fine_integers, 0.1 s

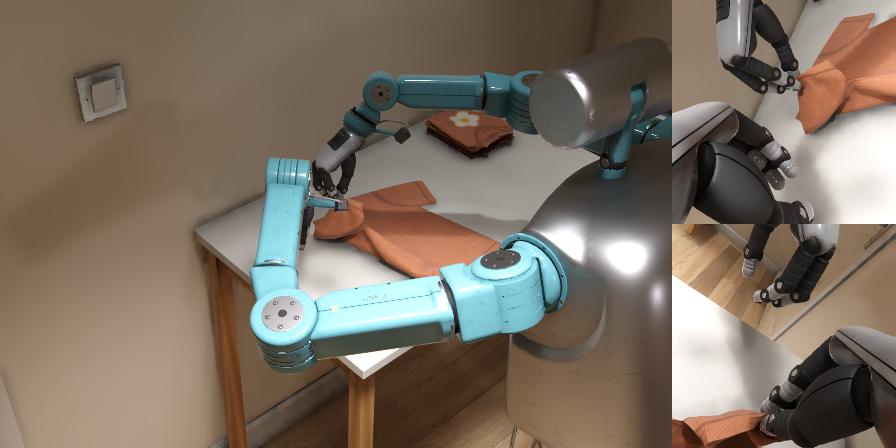R 626 100 113, -1 -1 -100, 25 97 -1, 0, tips 15 39 125, 22 49 125, 4 48 126. L 562 234 122, 0 0 -100, -75 66 0, 23, tips 15 -28 124, 21 -66 125, 4 -66 125. Base. Camera -419 1008 1097, 60 -52 -60, -66 -75 0
62646,9987,11319,-3926,-31120,200,0,1479,3866,12515,2182,4937,12539,355,4795,12567,56232,23416,12231,-13005,28546,-13,2263,1499,-2816,12418,2092,-6579,12498,375,-6581,12502,0,0,0

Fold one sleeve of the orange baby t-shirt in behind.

62762,8556,11221,-3799,-31224,-757,0,2090,8042,10180,1731,2235,10997,574,3325,11642,56233,23425,12202,-13007,28545,-7,2291,1496,-2828,12418,2086,-6647,12505,426,-6611,12489,-10,-12,0
